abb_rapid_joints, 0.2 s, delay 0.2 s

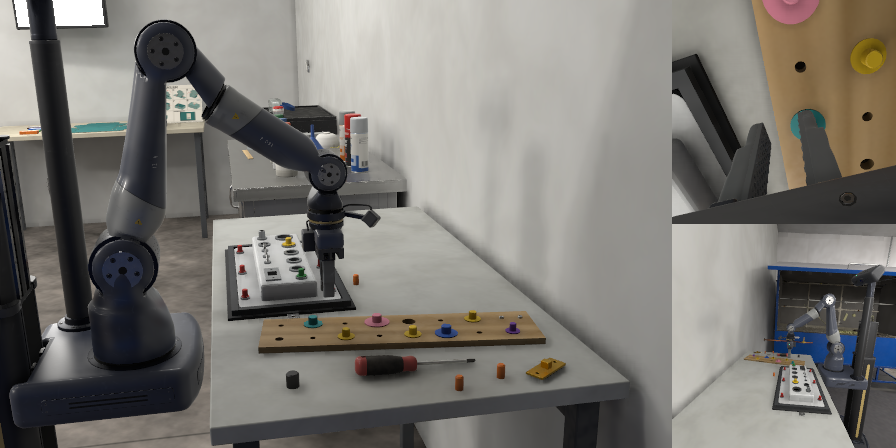R joints -2 21 104 1 56 2, 417 15 78, -1 1 -100, -1 -100 -1, 24. Torso joints 461. Base. Camera 237 -1196 531, 16 95 -26, 99 -17 -3
MoveAbsJ [-2.0,20.6,104.1,0.7,55.9,2.4], vmax, fine, tool0;
g_MoveTo 24.4;
Set_torso [460.6];
Set_base [0.0,0.0,0.0];

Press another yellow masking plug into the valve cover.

MoveAbsJ [9.4,25.6,101.1,0.1,53.9,-8.7], vmax, fine, tool0;
Set_base [0.1,0.2,0.0];
